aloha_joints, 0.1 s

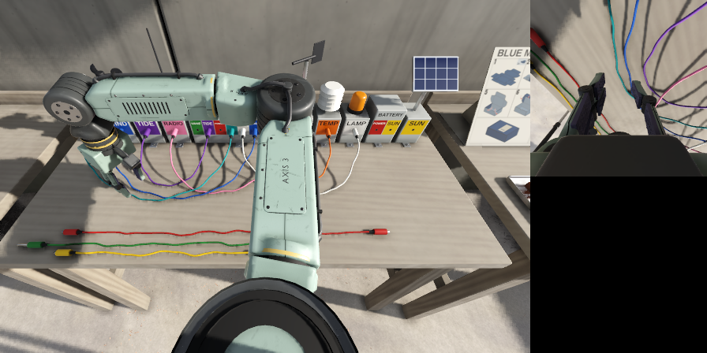R joints 11 100 -87 104 97 -87 34, 610 346 88, 5 7 -100, 86 -51 1, 44. Torso joints 619. Base. Head 0 50. Camera 233 0 563, 64 0 -77, 0 -100 0
[0.193, 1.743, -1.512, 1.807, 1.698, -1.516, 0.587, 0.36, 0.619, 0.000, 0.000, 0.000, -0.002, 0.880]

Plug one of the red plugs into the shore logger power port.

[0.078, 1.730, -1.518, 1.775, 1.690, -1.509, 0.500, 0.36, 0.619, 0.000, 0.000, 0.000, -0.001, 0.879]
